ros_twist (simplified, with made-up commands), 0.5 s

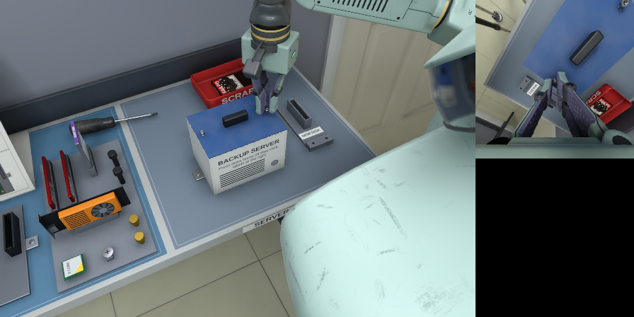R 579 -14 133, 0 0 -100, 78 63 0, 8. Camera 104 249 611, 60 -24 -77, -42 -91 -4

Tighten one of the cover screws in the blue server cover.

twist: {linear: {x: -0.013, y: -0.001, z: 0.000}, angular: {x: 0.00, y: 0.00, z: -1.80}}
gripper: {position: 0.000}
